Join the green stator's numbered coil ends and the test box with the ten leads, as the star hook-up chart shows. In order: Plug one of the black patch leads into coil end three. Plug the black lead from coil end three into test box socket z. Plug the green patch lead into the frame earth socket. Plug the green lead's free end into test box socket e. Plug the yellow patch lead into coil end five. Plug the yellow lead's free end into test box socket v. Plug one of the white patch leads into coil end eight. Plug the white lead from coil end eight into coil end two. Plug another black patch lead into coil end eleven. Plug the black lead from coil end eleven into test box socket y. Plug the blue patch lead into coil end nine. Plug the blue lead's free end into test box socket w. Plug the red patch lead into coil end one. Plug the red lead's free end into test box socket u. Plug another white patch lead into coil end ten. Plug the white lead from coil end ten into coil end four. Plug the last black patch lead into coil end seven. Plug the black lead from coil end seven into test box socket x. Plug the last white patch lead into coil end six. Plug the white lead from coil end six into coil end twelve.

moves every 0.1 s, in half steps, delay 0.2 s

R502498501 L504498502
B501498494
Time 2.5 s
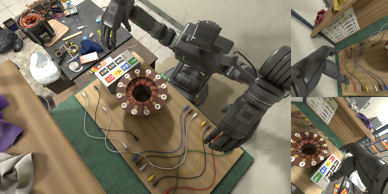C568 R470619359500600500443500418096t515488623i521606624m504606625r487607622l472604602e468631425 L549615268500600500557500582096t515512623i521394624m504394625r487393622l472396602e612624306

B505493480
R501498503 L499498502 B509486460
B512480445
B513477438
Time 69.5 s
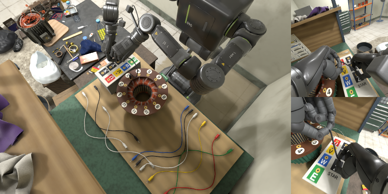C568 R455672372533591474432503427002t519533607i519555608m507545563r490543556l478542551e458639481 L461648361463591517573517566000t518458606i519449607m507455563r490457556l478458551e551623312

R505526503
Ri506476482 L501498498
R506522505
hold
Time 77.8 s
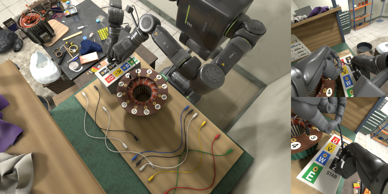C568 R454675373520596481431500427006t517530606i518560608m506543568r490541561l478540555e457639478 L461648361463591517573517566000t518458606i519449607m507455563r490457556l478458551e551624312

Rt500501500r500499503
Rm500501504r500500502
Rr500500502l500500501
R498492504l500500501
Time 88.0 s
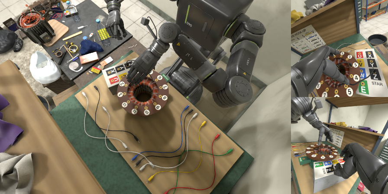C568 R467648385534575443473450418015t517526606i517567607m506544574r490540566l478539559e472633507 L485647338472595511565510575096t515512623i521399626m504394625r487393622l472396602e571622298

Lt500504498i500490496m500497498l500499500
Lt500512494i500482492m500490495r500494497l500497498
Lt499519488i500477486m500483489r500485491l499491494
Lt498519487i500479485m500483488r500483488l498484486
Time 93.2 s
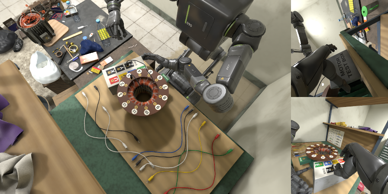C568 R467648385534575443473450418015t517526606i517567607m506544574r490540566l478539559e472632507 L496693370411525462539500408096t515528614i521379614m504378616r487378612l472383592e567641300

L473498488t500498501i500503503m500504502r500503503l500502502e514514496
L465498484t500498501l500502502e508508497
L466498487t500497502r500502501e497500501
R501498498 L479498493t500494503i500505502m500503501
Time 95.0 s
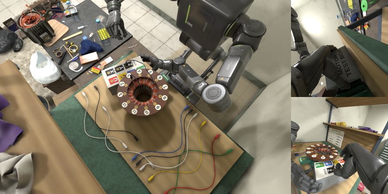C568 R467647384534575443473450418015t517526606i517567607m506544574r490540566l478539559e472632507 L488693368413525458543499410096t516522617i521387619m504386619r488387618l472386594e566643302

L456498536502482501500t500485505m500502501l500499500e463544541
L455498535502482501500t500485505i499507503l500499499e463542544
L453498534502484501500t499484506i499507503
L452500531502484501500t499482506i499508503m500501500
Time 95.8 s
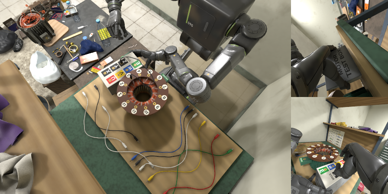C568 R468647384533575443473450418015t517526606i517567607m506544574r490540566l478539559e472632507 L478693377424525440562499422096t516523617i521388619m504388620r488387618l472383592e552655316

Lt500476507i499510504
Lt500475507m500502501
Lt500474507i499512504l500501501
Lt500473507m500503501
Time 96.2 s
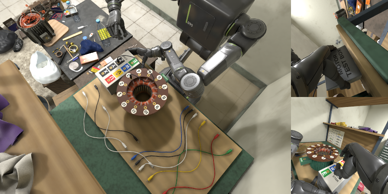C568 R467647385533575443473450418015t517526606i517567607m506544574r490540566l478539559e472632507 L474693380429526434568499427096t517522617i521387619m504389620r488387618l471382591e548657322

L490500502t500472507i499513504r500503501l500501501
Lt500471507i499514504l500502501
hold
Lt501469507i500514504m500505500r500504501
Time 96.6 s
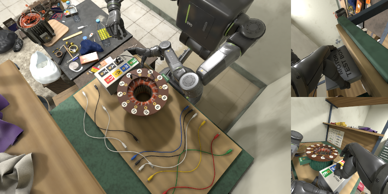C568 R467647385534575443473450418015t517526606i517567607m506544574r490540566l478539559e472632507 L472693380430526434568499427096t517521618i521387619m504389620r488387618l471382592e547657323

hold
L501498498t501476507i500510503m500503500r500502501l500499500
L507498499500502500500t500496502i500502501m500501501r500500501
L513496498t499501500i500499500m500499500r500499500
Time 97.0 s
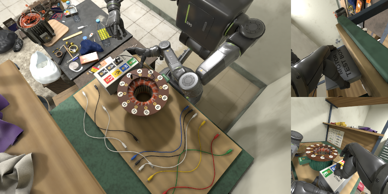C568 R467648385534575443472450418015t517526606i517567607m506544574r490540566l478539559e472632507 L472693380430526434569499427096t516520618i521388619m504389620r488387617l472384593e547657323

L512498499t500502499i500499499m500499499r500499499l500500499
L510498498t504503498i500499499m500499498r500499499l500499499
Lt501503498i500499499m500498498r500498498l499498498
L510498503t499503498i500498498m500497498r500497498l499497496e496496503
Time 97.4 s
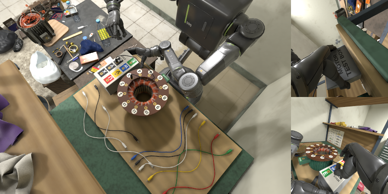C568 R466648385534575443472450418015t517526606i517567607m506544574r490540566l478539559e472632507 L473693380430526434568499427096t516522617i521385617m504386619r488385616l472383592e548657322

L523498517i499498498r500498498l499499499e493500510
L537494528r500499499
L548484525t499501499i500500501m500499500r500498499l500500499
L553468512503498499500i500499501m500497499r500497498
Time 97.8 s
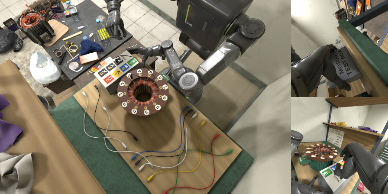C568 R467648384534575443473450418015t517526606i517567607m506544574r490540566l478539559e472632507 L476693382429526434568499427096t516526615i521383615m504383617r487382614l471382592e547657323

L555444486507494499500t499502499i500498500m500497499l501500500
L556426466512490499500i500498499m500497499r500498499e516474465
L553420455516486499500e520472463
L544430460522484498500l500499499e518482471
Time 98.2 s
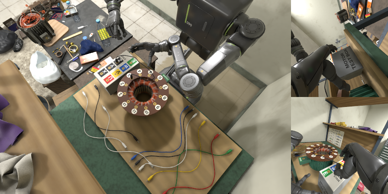C568 R467648385534575443473450418015t517526606i517567607m506544574r490540566l478539559e472632507 L486685383431528433570501428096t516526614i521381615m504381616r487379612l472384593e548658322

L529448466527480496500i500499500m500499500
L515464472529476497500
L509474475529476497500
L508478477529476497500
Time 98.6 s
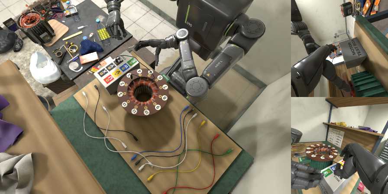C568 R467648385534575443473450418015t517526606i517567607m506544574r490540566l478539559e472632507 L494673375440541431578511438096t515528614i521379615m504379616r487378612l472382592e552654315

L509478475531476496500
L507476474531476496500
L506476476531476496500
L506478476530476498500
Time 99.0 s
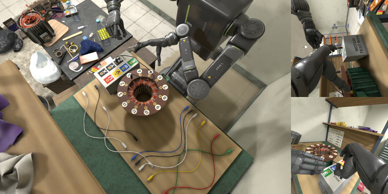C568 R467648385534575443473450418015t517526606i517567607m506544574r490540566l478539559e472632507 L496669370454559434588521458096t515528614i521379615m504379616r487378612l472382592e555659315

L506478476529478497500
L507478474529478497500e504506502
L507478474530476498500e502502501
L508478472531476496500e500492496
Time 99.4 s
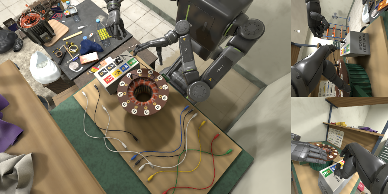C568 R467648385534575443473450418015t517526606i517567607m506544574r490540566l478539559e472632507 L498666366465572440593525475096t515528614i521379615m504379616r487378612l472382592e556661316

L510476469531476496500e502482488
L511474461529476497500e511472474
L517470446529478497500e529464459
L525468427529478497500e549452442
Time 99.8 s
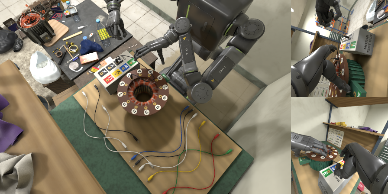C568 R467648385534575443473450418015t517526606i517567607m506544574r490540566l478539559e472632507 L499662360476585453597526497096t515528614i521379615m504379616r487378612l472382592e556660314

L531466410526480498500e573440425
L536464401522484498500e595430421
L540466399520486497500e611434430
L544468399519486499500e616458446
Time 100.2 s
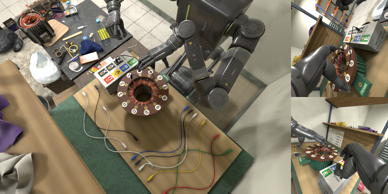C568 R467648384534575443473450418015t517526606i517567607m506544574r490540566l478539559e472633507 L505655343484593468596522517096t515528614i521379615m504379616r487378612l472382592e572647299

L549472402517486498500
L556478403517488498500
L563482406517488498500
L569486407514488498500
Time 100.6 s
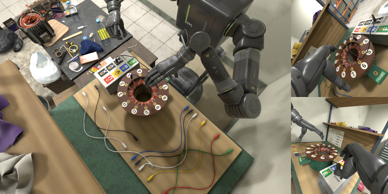C568 R467648384534575443473450418015t517526606i517567607m506544574r490540566l478539559e472632507 L514650326488597477594518528096t515528614i521379615m504379616r487378612l472382592e589642291

L571488411513488498500
L571490411513490498500
L572490414514490498500
L569490416513490500500
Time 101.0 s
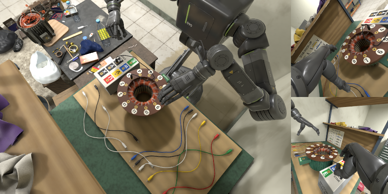C568 R467648384534575443473450418015t517526606i517567607m506544574r490540566l478539559e472632507 L527648307491599487592514537096t515528614i521379615m504379616r487378612l472382592e612642289

L557492430510492498500
L543494448507494499500
L523496474
L506498492501498498500
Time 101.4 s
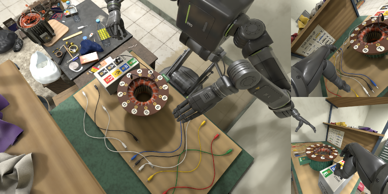C568 R467648384534575443473450418015t517526606i517567607m506544574r490540566l478539559e472632507 L541646291492600495589509544096t515528614i521379615m504379616r487378612l472382592e635639293

hold
hold
hold
Lt500498502i499503502m500511503r500504501
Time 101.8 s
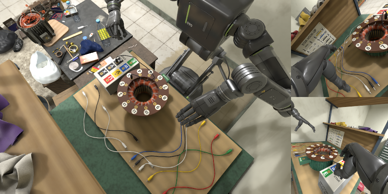C568 R467648384534575443473450418015t517526606i517567607m506544574r490540566l478539559e472632507 L542646290492600496589509545096t515528614i521379615m504379616r487378612l472382592e636639293

Lt501493505i497508506m500544499r500528505l500512509
Lt502489507i495512507m501569477r501568489l503549513
Lt503488507i496513507m502560463r502573461l507573490
Lt499491505m500533462r502548451l506562460
Lr502515465l504528457
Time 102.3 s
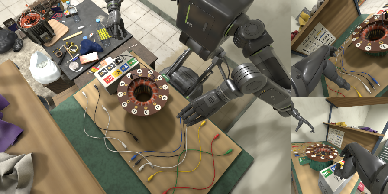C568 R467648384534575443473450418015t517526606i517567607m506544574r490540566l478539559e472632507 L542646290493600496589509545096t516522618i518386620m505423614r488412617l473399604e635639293

Lm501502493r501502490l501505477
Lm501501496r500500498
R508496497504500500500 L505504496500498500500t500496501i500503501r500500498l501500496
R530488495516502499500 L516518482502488501500t500491502i499509502r500500497
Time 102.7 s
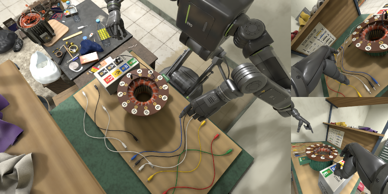C568 R467648384534575443473450418015t517526606i517567607m506544574r490540566l478539559e472632507 L542646290493600496589509545072t515513623i516395624m506456577r490459569l478461564e635639293

R550478490528506499500 L529534466503480499500t500486501i500511501
R560472489535508498500 L540546453503474499500t500487499i500514498
R564472486535510498500 L547552445503470499500t500489494i500511493
R564474486536510496500 L550556443503466499500t500490489i500512486
